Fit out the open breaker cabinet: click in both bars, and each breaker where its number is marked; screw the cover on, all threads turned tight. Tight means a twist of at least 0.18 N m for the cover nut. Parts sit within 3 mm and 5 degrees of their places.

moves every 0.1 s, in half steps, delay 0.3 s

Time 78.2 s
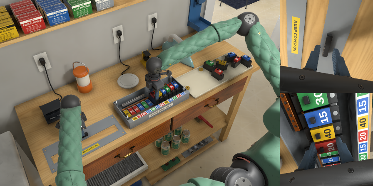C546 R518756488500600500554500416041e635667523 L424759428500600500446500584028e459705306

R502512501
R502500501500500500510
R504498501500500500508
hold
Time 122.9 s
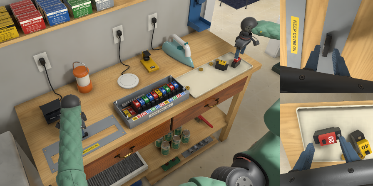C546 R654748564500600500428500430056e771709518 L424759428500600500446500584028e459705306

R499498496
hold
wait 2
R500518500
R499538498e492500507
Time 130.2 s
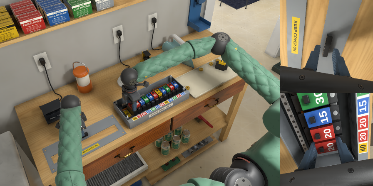C546 R487756468500600500555500416041e605689515 L424759428500600500446500584028e459705306

R504512501
R504500501500500500510
R504498501500500500508
R504496501
hold
R504492499
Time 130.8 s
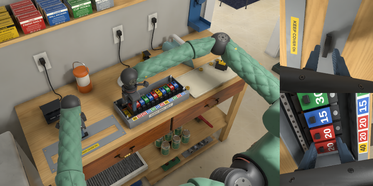C546 R487756468500600500555500416044e605689515 L424759428500600500446500584028e459705306

R504472499e490492488
R509448502500500500507
R534434517500496500500
R565438537500494500500
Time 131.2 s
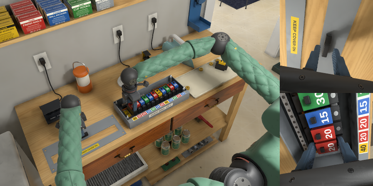C546 R487756468500600500555500416049e605687515 L424759428500600500446500584028e459705306

R590464557500492500500
R605486567500490500500
R610498567500490500500e594508556
R611498565500490500500e596508551
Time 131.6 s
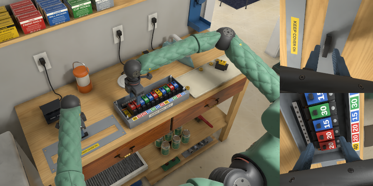C546 R496744473500600500557500418056e618682522 L424759428500600500446500584028e459705306

R611498565499490498500e600516549
R612498569499490498500e603518544
R612498569499490498500e606518539
R612498567500490500500e606520533
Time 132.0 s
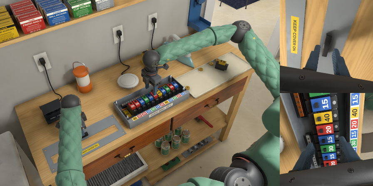C546 R519743488499600500563501423056e642682534 L424759428500600500446500584028e459705306

R612500569500490500500e607522529
R612500569499488498500e607522522
R612500569499488498500
R612502567500490500500
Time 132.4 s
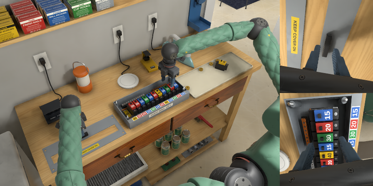C546 R543743503499600500569500428056e668685541 L424759428500600500446500584028e459705306

R612502567500490500500
R612504569499490498500e607528502
R614504568501490498500e609524495
R612502567502490499500e603528490
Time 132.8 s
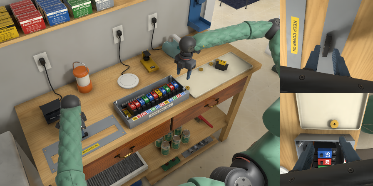C546 R566744518499600500575500433056e694691544 L424759428500600500446500584028e459705306

R610504567500490500500e600534487
R610504567500490500500e597534482
R609504566499490498500e594532478
R609504566499490498500e589534476
